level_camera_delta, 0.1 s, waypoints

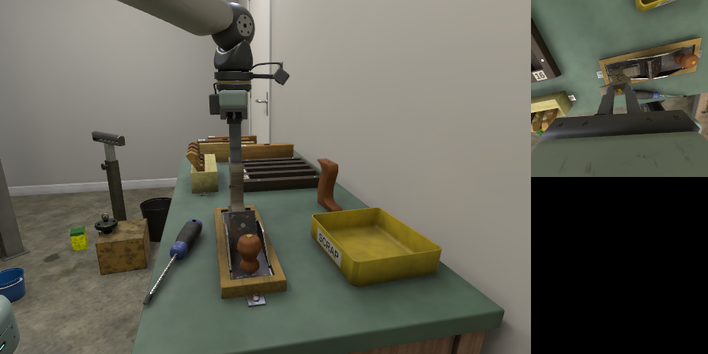R -57 137 587, 0 100 0, 7 0 -100, 19. Camera 287, 0 30 95, 100 0 0

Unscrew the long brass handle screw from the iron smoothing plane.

R500500500500578500500
